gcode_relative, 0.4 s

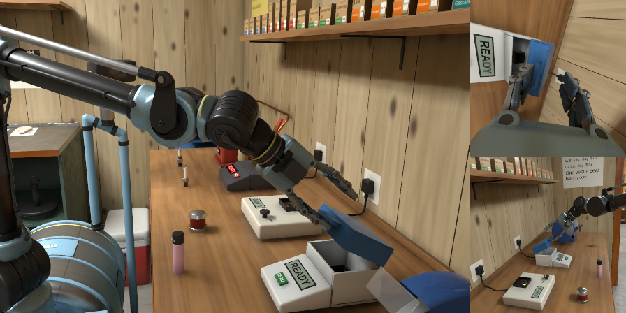R 521 667 1045, 0 76 -65, 0 65 76, 61. Camera 1171 338 1325, -94 20 -26, 21 98 1

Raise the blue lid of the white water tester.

G91 G1 X-0.8 Y53.7 Z34.5 A-5.3 B-0.2 C0.0 S61.2
